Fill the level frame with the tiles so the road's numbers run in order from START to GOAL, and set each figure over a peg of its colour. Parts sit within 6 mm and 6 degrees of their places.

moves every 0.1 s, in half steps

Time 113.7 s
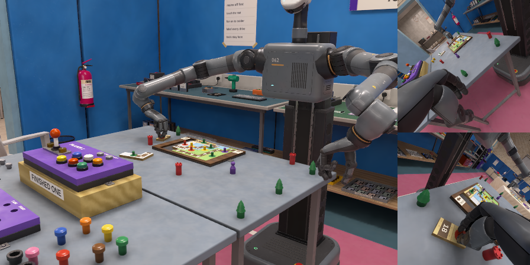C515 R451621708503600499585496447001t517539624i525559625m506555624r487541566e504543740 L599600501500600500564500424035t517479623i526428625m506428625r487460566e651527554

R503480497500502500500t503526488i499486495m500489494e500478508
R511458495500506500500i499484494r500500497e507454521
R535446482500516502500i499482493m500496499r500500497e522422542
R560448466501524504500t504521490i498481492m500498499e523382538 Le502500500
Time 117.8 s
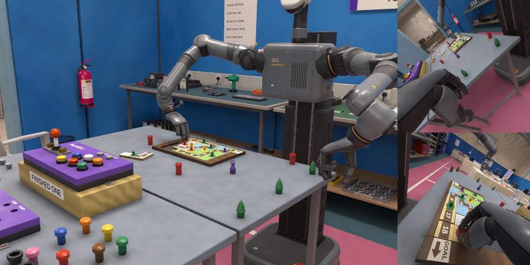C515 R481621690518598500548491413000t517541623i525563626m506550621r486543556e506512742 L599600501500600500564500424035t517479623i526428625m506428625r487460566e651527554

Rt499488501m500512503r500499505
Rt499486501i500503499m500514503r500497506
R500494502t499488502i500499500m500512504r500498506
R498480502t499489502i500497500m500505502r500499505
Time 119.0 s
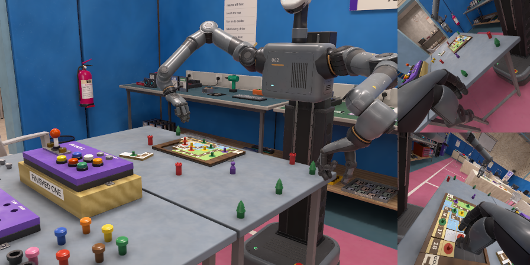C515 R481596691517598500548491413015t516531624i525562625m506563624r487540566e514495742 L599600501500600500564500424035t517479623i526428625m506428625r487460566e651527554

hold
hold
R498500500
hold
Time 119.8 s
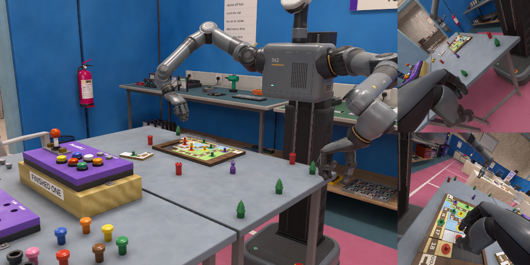C515 R480596689518598501550492414015t516531624i525562625m506562624r487540566e513497742 L599600501500600500564500424035t517479623i526428625m506428625r487460566e651527554

R464506451504486509500
R457506436505486511500
R448504421505488513500
R441498411503490516500
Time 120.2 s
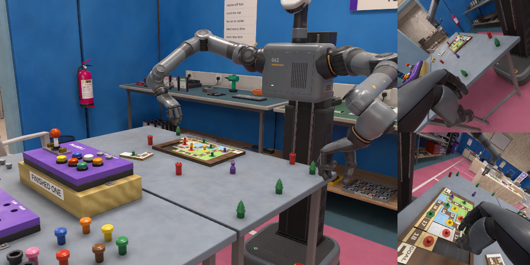C515 R470597675510599506559499419015t516531624i525562625m506562624r487540566e505508739 L599600501500600500564500424035t517479623i526428625m506428625r487460566e651527554

R435492402500496518500e462574469
R432486396497504521500e466584467
R431482401494512520500e474586465
R428478407492520518500e478584458
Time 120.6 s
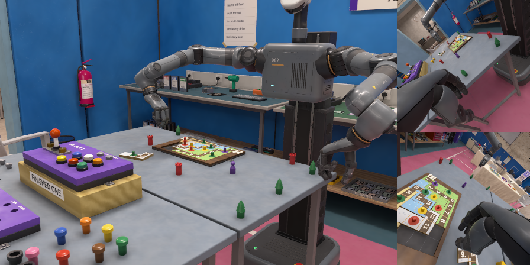C515 R457595656498600505559505420015t516531624i525562625m506562624r487540566e497526730 L599600501500600500564500424035t517479623i526428625m506428625r487460566e651527554

R429478421491530514500e487586458 Le495494497
R433482437490536508500e495586460
R437490457491540504500e502580461
R443498474492542500500e506576462
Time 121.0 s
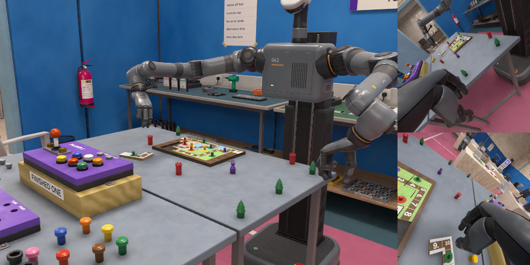C515 R440591638491600500536503407015t516531624i525562625m506562624r487540566e495544721 L599600501500600500564500424035t517479623i526428625m506428625r487460566e651526553

R450508487493542495500e511568465
R460518497494538491500e513558468
R470522503496532491500e514548472
R479520507498526492500e512538479
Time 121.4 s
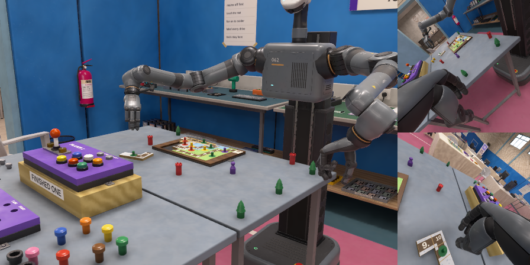C515 R431593636496600497511498401015t516531624i525562625m506562624r487540566e498557713 L599600501500600500564500424035t517479623i526428625m506428625r487460566e651526553

R487516507499518494500e510526488
R495510503499510496500e505514495
Re502504498
hold
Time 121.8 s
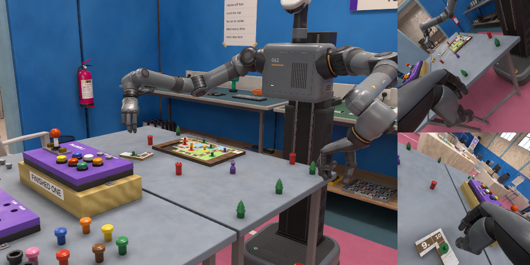C515 R429596637500600496499496400015t516531624i525562625m506562624r487540566e499560711 L599600501500600500564500424035t517479623i526428625m506428625r487460566e651526553

hold
hold
R500518502t500498499i500502500m500502500
R500542502
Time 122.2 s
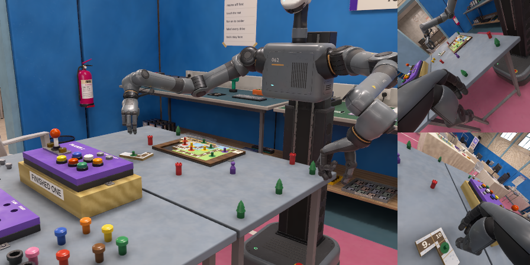C515 R429598637500600497499497400017t516530624i525563625m506563624r487540566e499561711 L599600501500600500564500424035t517479623i526428625m506428625r487460566e651526553

R500568502t500499500
R500578500
R502566500
R502544500500500502500
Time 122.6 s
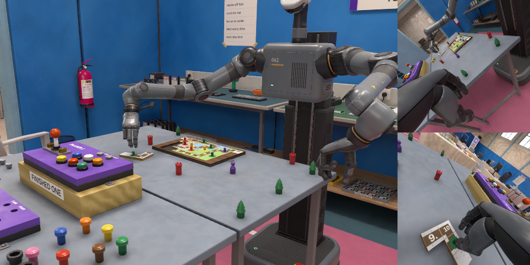C515 R429613637500600496499496400019t516529624i525564625m506564624r487540566e502565709 L599600501500600500564500424035t517479623i526428625m506428625r487460566e651526553

R500522500
hold
hold
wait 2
R496506499
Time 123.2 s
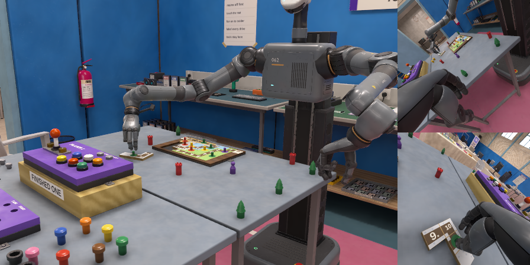C515 R429615637499600497499497400018t516529624i525564625m506564624r487540566e502566709 L599600501500600500564500424035t517479623i526428625m506428625r487460566e651526553

R492516500
R492522500
R496524499t500504500i500497500m500498500
R500522500t500506500i500495500m500495500
